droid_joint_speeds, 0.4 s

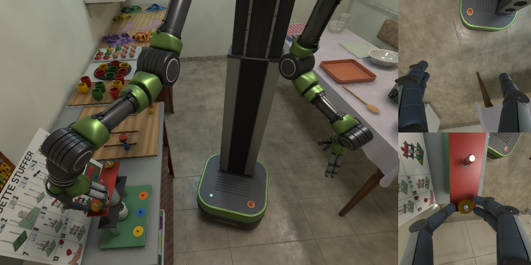R joints 12 39 54 -24 -75 -126, 690 -369 233, -9 16 -98, -44 88 19, 32, tips 0 -25 145, 12 23 147, -12 24 146. L joints 47 -18 90 -28 -100 -45, 171 390 24, 0 0 -100, -100 0 0, 126, tips 0 75 145, 12 -74 147, -12 -74 147. Torso joints 816. Base. Camera 896 3 809, -68 -19 -70, -26 97 -2

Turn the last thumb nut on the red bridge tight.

[0.00, 0.01, -0.01, 0.01, -0.02, 0.01, 0.78, 0.000, 0.007, 0.000, 0.000, -0.009, 0.000, 0.000, -0.010, 0.000, 0.00, 0.00, 0.00, 0.00, 0.00, 0.00, 0.00, 0.000, 0.000, 0.000, 0.000, 0.000, 0.000, 0.000, 0.000, 0.000, 0.000, 0.000, 0.000, 0.000]
